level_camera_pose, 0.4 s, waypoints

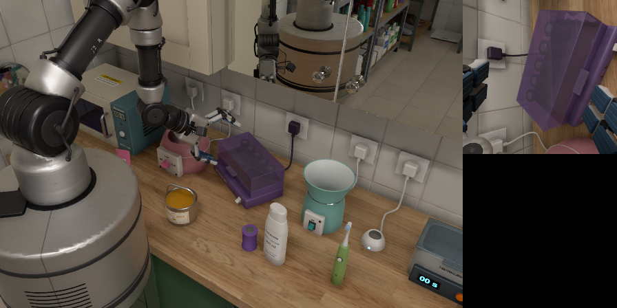R -16 728 1045, 74 60 29, -52 79 -32, 120. Camera 924, 0 60 80, 100 0 0
R496682511574560529448579468120

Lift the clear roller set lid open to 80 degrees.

R495685514571560537447580472120
